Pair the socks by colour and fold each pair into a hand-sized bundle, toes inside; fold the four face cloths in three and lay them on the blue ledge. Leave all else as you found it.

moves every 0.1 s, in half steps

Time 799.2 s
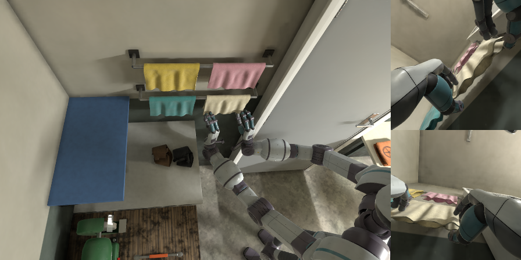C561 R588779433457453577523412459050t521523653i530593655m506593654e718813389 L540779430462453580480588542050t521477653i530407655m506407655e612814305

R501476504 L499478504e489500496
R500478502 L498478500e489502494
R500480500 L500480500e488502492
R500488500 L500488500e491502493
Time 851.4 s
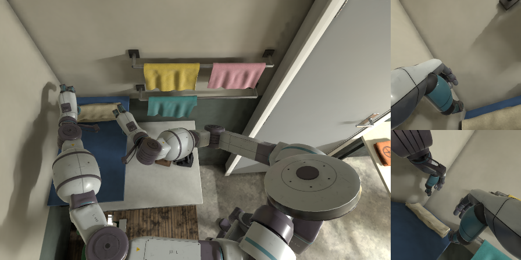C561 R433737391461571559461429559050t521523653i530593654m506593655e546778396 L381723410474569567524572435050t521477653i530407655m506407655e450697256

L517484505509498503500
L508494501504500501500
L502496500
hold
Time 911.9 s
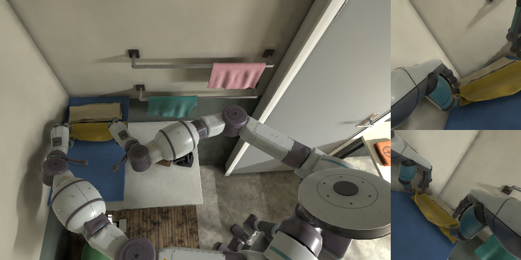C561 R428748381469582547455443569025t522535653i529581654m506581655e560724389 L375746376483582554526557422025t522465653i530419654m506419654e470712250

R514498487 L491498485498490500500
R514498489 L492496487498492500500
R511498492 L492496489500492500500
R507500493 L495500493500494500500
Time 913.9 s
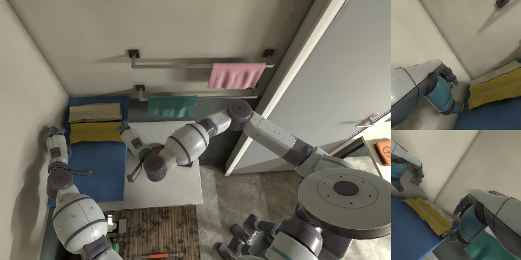C561 R441740373462574555458433561050t521523653i529593654m506593655e565722396 L375738365472574561531567432049t521477653i530407654m506407654e471711230

R518470497512500508500e508476511 L522462496513498504500
R514470498509498507500 L522466498511500504500
R512474500507498505500 L520470499509500505500
R508478501507500503500 L516474499509500503500
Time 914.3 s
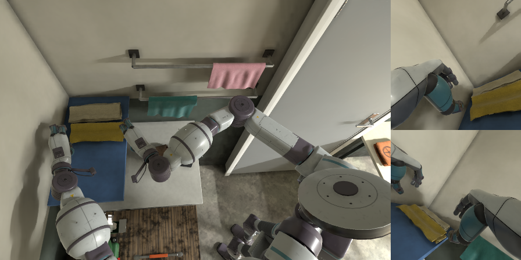C561 R444734373458568560461427556050t521523653i529593654m506593655e567718398 L380730364469568566529573438049t521477653i530407654m506407654e472712223

R506486499504500501500 L512480500506500501500
R502492498502500502500 L506492501
hold
hold
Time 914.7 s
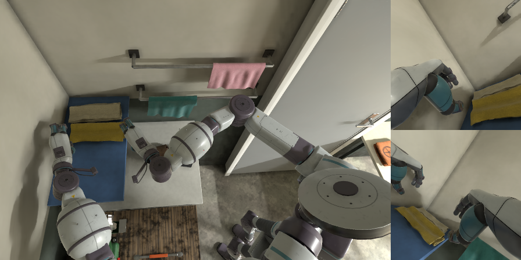C561 R444732372457567561462426555050t521523653i529593654m506593655e567717398 L381728364469567567529574439049t521477653i530407654m506407654e472712222

hold
hold
hold
B497499499
B489497496
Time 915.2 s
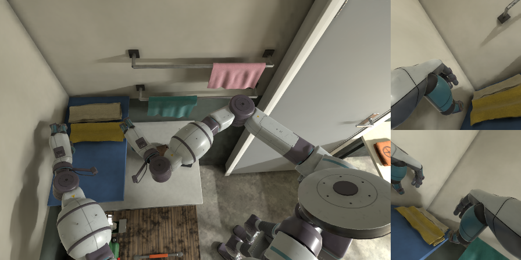C561 R444732373457567561462426555050t521523653i529593654m506593655e567717398 L381728365469567567529574439049t521477653i530407654m506407654e472712222

B477493493
B464490489
B454487485
B445485482
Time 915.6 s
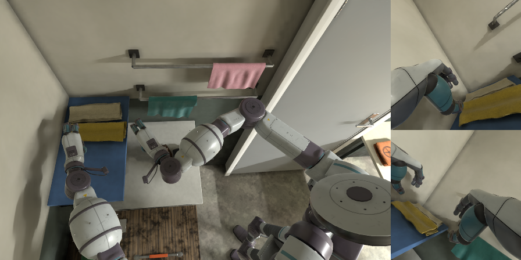C561 R455733373459567562463426556050t521523653i529593654m506593655e583717394 L392730366471567568527574438049t521477653i530407654m506407654e483712221

L507492495500498502500 B440483481
L502500498 B437482480
B437482479
B439483480
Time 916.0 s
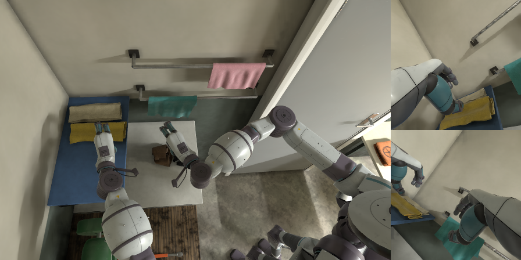C561 R490732370463567564467426558050t521523653i529593654m506593655e615717384 L427728367474567570523574437049t521477653i530407654m506407654e504712217

B444485482
R498500500 B451487484
B461489487
B472492491
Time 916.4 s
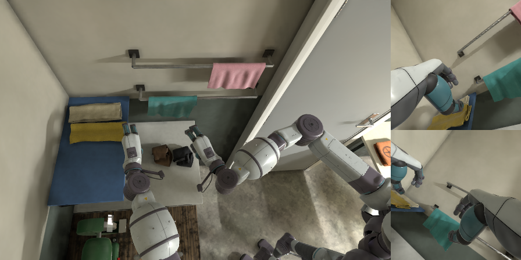C561 R516731366465567566470425559050t521523653i529593654m506593655e640717375 L452727367477567571520575436049t521477653i530407654m506407654e521712213

B485495495
hold
hold
hold
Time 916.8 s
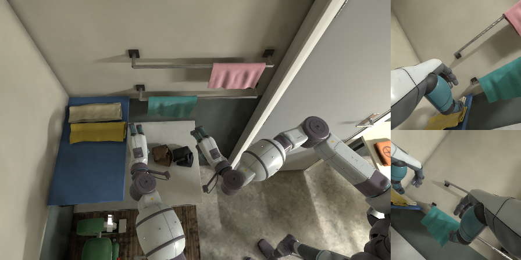C561 R519732366466567566470426560050t521523653i529593654m506593655e644717374 L456728367478567571519574436049t521477653i530407654m506407654e525712213

hold
hold
L506494497
hold
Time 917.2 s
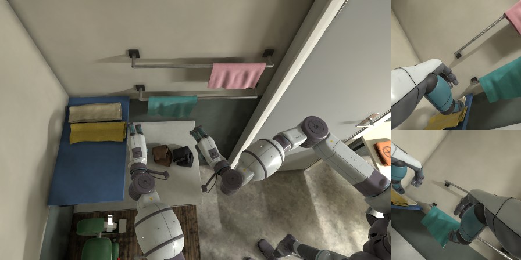C561 R519732366466567566470425560050t521523653i529593654m506593655e644717374 L455728367478567571519574436049t521477653i530407654m506407654e524712213

hold
hold
hold
hold
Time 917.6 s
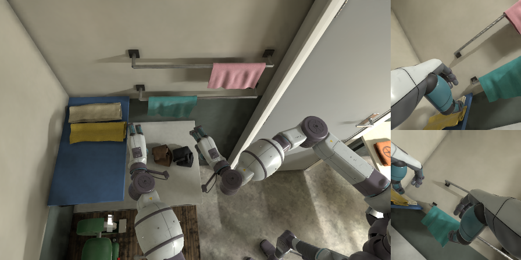C561 R518733366466567566470426560050t521523653i529593654m506593655e644717374 L455729368478567571520574436049t521477653i530407654m506407654e524712213

Re498528500
Re498562498
Re497580496
Re496578490
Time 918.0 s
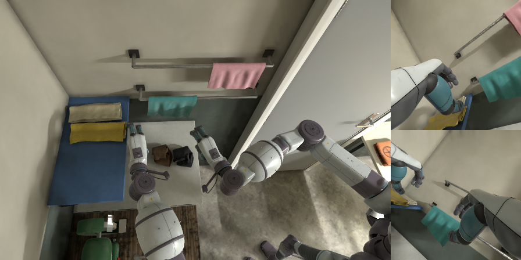C561 R519732366466567566470426560050t521523653i529593654m506593655e644727373 L456728367478567571519574436049t521477653i530407654m506407654e525712213

Re496580487
Re495580483 L500500500
R502502502e494578479
Re494578475
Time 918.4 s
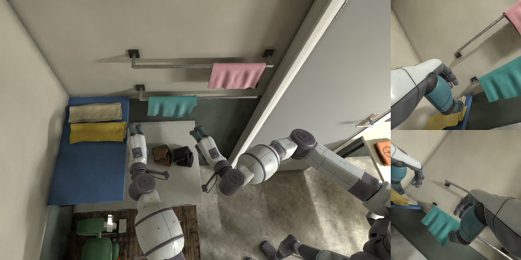C561 R519732366466567566470426560050t521523653i529593654m506593655e643743370 L455729367478567571520574436049t521477653i530407654m506407654e524712213

Re493576469
Re490574465
Re491572461
R500502500e491570457
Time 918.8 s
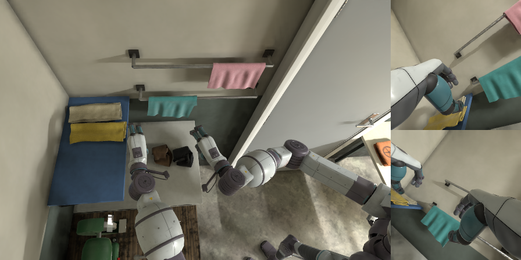C561 R519732366466567566470426560050t521523653i529593654m506593655e641758363 L455729368478567571520574436049t521477653i530407654m506407654e524712213

Re490568453
Re490562451
R500504502
Re498516486
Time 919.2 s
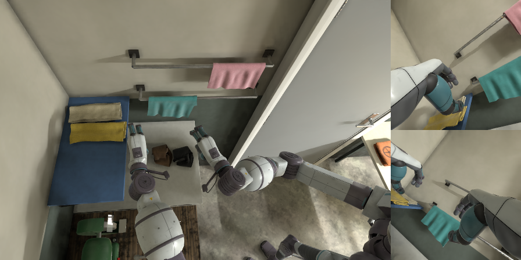C561 R519732366466567566469426560050t521523653i529593654m506593655e639770354 L455728367478567571519574436049t521477653i530407654m506407654e524712213

hold
hold
hold
R511500502502500502500e511498514 L511498504504500501500
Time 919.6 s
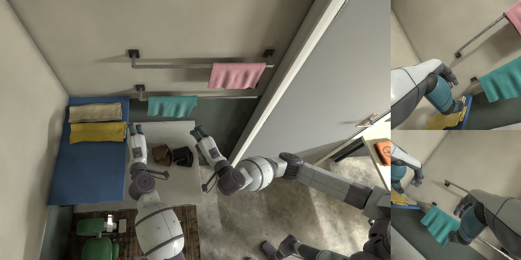C561 R519732366466567566470426560050t521523653i529593654m506593655e639770354 L455728368478567571519574436049t521477653i530407654m506407654e524712213

R521500505507500503500e524494533 L524496510507498503500
R535500512511498506500e538494548 L537496518511498504500
R545498517515498508500e549502551 L551490524515498506500
R557502523518496511500e561516551 L561496528519496507500
